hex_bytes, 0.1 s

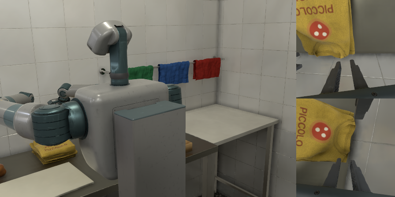R -546 566 1668, -30 91 30, -55 -42 72, 28. L -680 567 1587, -14 86 49, -78 21 -59, 27. Base. Camera 710, -1 24 97, 100 2 0

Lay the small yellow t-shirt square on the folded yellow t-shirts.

80381080A7F1808821C8580F80E80B800800800C9A800800800
